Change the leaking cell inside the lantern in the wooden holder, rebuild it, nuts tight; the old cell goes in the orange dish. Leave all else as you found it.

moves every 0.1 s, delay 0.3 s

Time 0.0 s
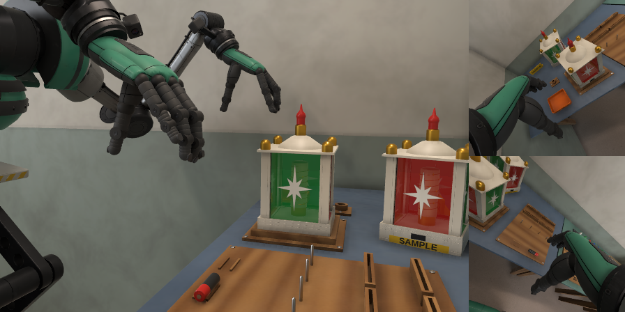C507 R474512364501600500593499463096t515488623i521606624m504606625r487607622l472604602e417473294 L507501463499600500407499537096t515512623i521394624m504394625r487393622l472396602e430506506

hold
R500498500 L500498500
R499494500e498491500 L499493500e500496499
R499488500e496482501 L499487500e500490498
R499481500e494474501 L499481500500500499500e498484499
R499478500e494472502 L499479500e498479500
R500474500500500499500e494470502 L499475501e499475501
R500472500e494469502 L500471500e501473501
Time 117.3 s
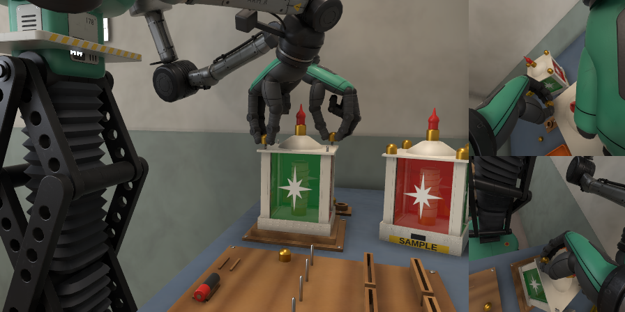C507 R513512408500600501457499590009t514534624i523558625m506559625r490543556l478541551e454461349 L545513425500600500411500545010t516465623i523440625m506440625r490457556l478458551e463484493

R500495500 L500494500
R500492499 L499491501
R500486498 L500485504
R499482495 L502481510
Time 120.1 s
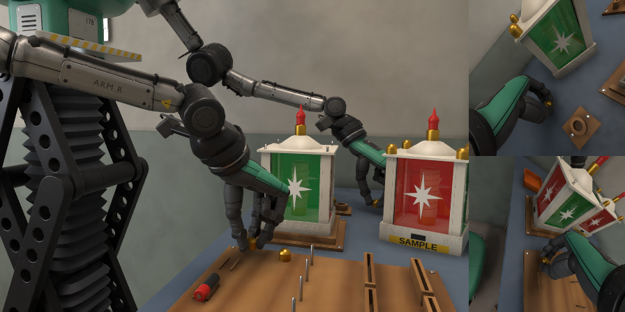C507 R505549382500600501575500566009t514534624i524557625m506559625r490543556l478541551e415473337 L575552447500600500422500562010t515465624i524441626m505439625r490457556l478458551e484474491

R500503500 L500503500
R500505501 L500505500
R500505500 L500505500
R500504500 L500505500
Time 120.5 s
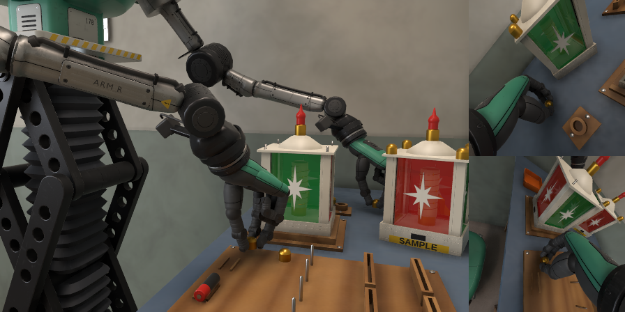C507 R505549382500600501575500566009t514534624i524558625m506559624r490543556l478541551e415473337 L575552447500600500422500562010t515465624i524441626m505439625r490457556l478458551e484474491

R500504500 L500504500
R500504500500501500500 L500504499
R500500500500500500500 L500499500
Rt501510497i499495498m500495498
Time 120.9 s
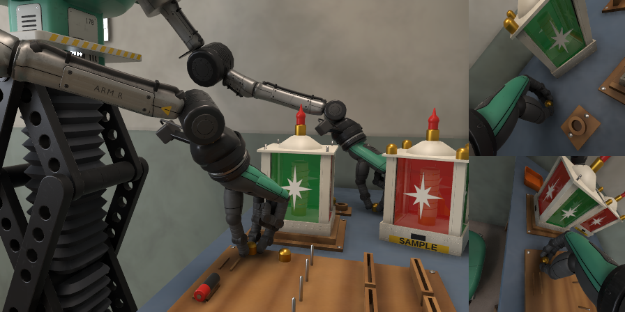C507 R505551382500600501575500567009t514534624i524558625m506559624r490543556l478541551e415473337 L575554447500600500422500562010t515465624i524441626m505439625r490457556l478458551e485473489

R500500500
hold
hold
hold
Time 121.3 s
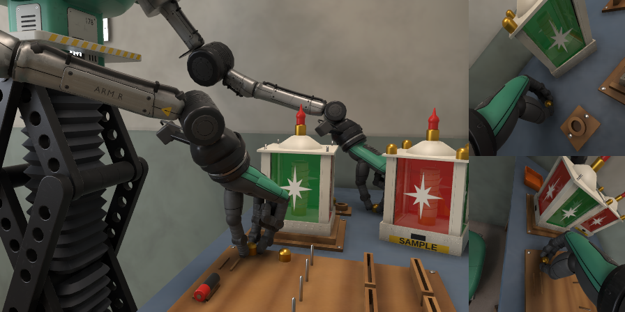C507 R505551382500600501575500567009t515534624i524558625m506559624r490543556l478541551e415473338 L575554447500600500422500562010t515465624i524441626m505439625r490457556l478458551e485473489

hold
L500502499
R500500500500501500500t501508497 L499504499500501500500
L499505498
L499506499
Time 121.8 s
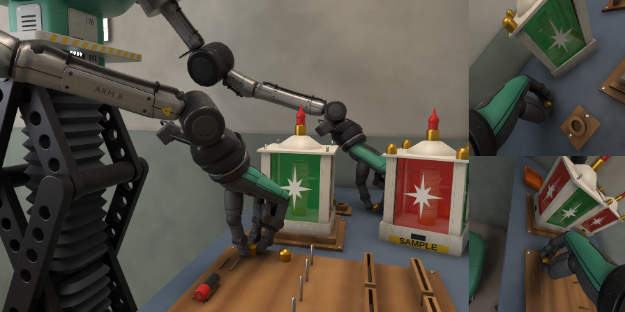C507 R505551382500600501575500567009t515534624i524557625m506559624r490543556l478541551e415473338 L575554447500600500422500562010t515465624i524441626m505439625r490457556l478458551e485473489

L499499500t500491497i500503499m500506498
Lt500490497
hold
hold
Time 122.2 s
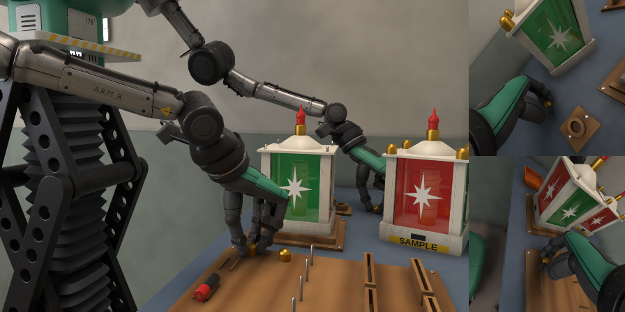C507 R505551382500600501575500566009t515534624i524557625m506558624r490543556l478541551e415474338 L575555447501600500422501563010t515465624i524441625m505440625r490457556l478458551e486473488

hold
hold
Rt501506499i499497499m500497499 Lt500493498i499502499m500505498
Rt500502500i500499500m500499500 L500500499t500498500i500501500m500501500
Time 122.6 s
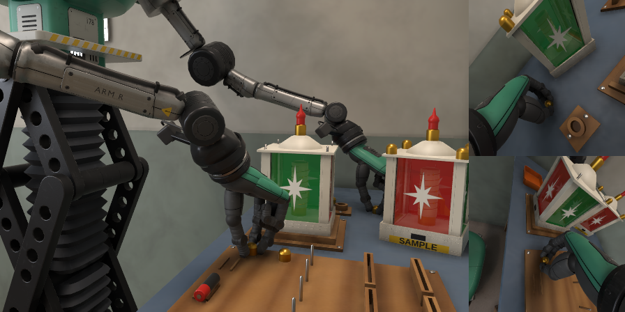C507 R506552382500600501575500566009t515534624i524557625m506558624r490543556l478541551e415474338 L575555447500600500422500563009t515465624i524442625m505440625r490457556l478458551e485473489

Rt500499500i500501500m500501500 Lt500501500i500499500m500499500
Rt500499500i500501500m500501500 L500500500t500501500i500499500m500498500
Rt500498500i500502500m500502500 Lt500502500i500498500m500498500
R500499500t500497500i500503500m500502500 L500499501t500502500i500497500m500498500
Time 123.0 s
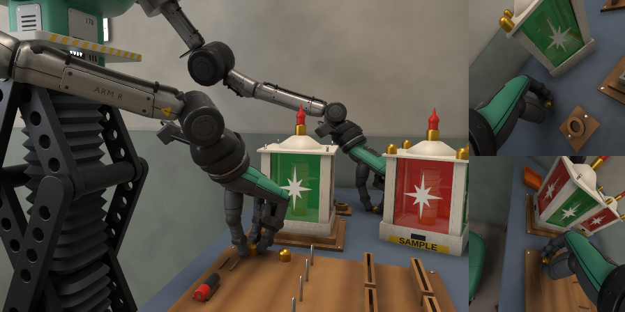C507 R505551382500600501575500566010t515533624i524558625m506559625r490543556l478541551e415474338 L575555447500600500422500563011t515466624i524441625m505439626r490457556l478458551e485473489

R500492500t500493500i500508500m500507500r500499502l500499501 L500492500t500507500i500492500m500494500r500501502l500501501
R500483500t501493500r500498504l500499503 L499482500r500501504l500502504
R500471499500501500500t501496500r501497505 L498469500m501497500l501503504
R500461498500504500500t501500500i500501500m500501500r500499506l501499505 L494458500500501500500r500501506l501501505
